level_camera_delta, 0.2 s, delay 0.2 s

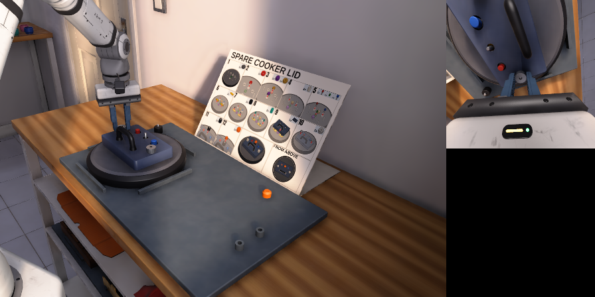R -272 460 950, -1 100 1, -91 0 -41, 23. Base. Camera 557, 1 48 87, 100 -3 0

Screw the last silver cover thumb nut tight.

R501500500500546500515 B500500500
